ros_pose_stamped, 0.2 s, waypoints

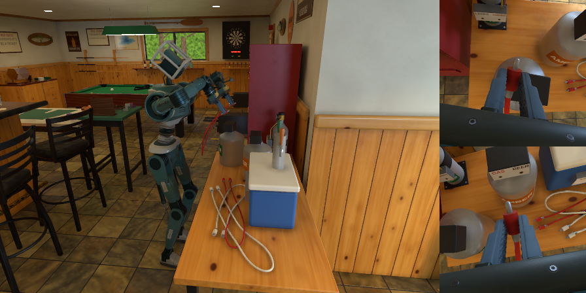R 418 -127 1230, 56 6 -82, 10 -99 0, 17. L 420 140 1224, 56 -5 -83, -10 -100 0, 17. Base. Camera 731 -1675 1605, -20 91 -36, 98 21 -1
right_pose: {position: {x: 0.4183, y: -0.1274, z: 1.2296}, orientation: {x: -0.954, y: -0.049, z: -0.296, w: 0.016}}
right_gripper: {position: 0.0174}
left_pose: {position: {x: 0.4204, y: 0.1395, z: 1.2237}, orientation: {x: 0.954, y: -0.047, z: 0.295, w: 0.012}}
left_gripper: {position: 0.0174}
base: {forward: 0.0000, left: 0.0000, turn_left: 0.000}

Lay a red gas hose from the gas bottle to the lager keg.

right_pose: {position: {x: 0.4183, y: -0.1282, z: 1.2295}, orientation: {x: -0.954, y: -0.049, z: -0.295, w: 0.016}}
right_gripper: {position: 0.0004}
left_pose: {position: {x: 0.4204, y: 0.1388, z: 1.2239}, orientation: {x: 0.954, y: -0.048, z: 0.295, w: 0.011}}
left_gripper: {position: 0.0000}
base: {forward: -0.0009, left: 0.0077, turn_left: 0.000}
